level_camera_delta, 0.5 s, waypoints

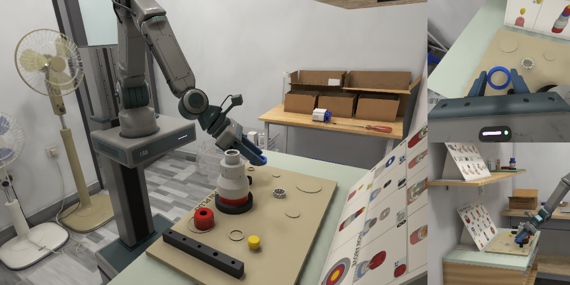R 102 311 646, 74 66 -11, -14 -1 -99, 47. Camera 394, -2 38 93, 100 6 0

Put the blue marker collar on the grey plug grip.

R427381396500548500492
